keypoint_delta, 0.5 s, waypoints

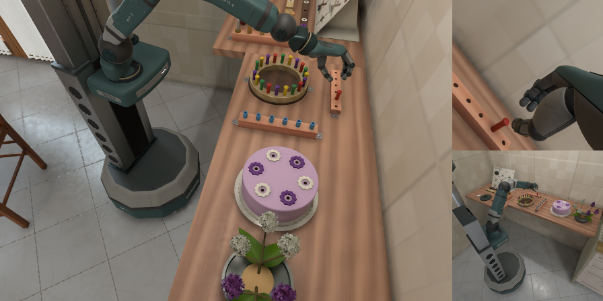R 348 563 711, 40 89 -22, 91 -42 -5, 23, tips 16 28 124, 21 65 125, 4 67 126. Base. Camera 1537, 0 80 60, 100 0 0

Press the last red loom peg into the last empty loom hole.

R502503499503499499495502500t499500500i500500500m500498499
